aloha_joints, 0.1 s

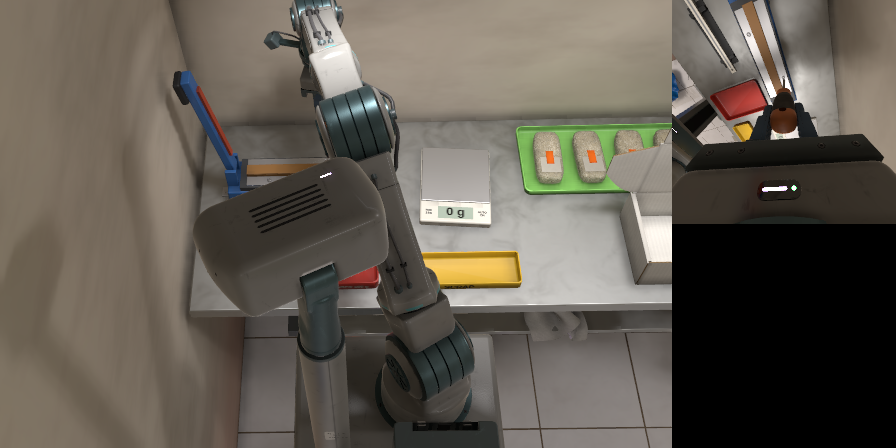R joints -31 32 -19 83 9 67 114, 597 168 1115, 0 -3 -100, 97 -23 1, 31. Torso joints 588. Base. Camera -448 110 2315, 54 2 -84, 0 -100 -3
[-0.535, 0.563, -0.332, 1.441, 0.160, 1.174, 1.989, 0.28, 0.588, 0.000, 0.000, 0.000]

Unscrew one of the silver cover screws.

[-0.534, 0.563, -0.331, 1.450, 0.160, 1.164, 1.985, 0.20, 0.588, 0.000, 0.000, 0.000]
